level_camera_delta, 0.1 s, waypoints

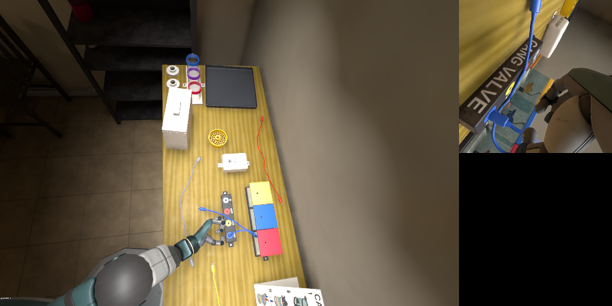R 117 930 52, 94 31 -12, 11 4 99, 14, tips 17 26 106, 17 68 107, 7 43 75. Base. Camera 1818, 13 91 39, 99 -14 0

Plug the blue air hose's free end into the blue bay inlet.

R486478501496498508501t500499500i500501500m500500500 B499500500
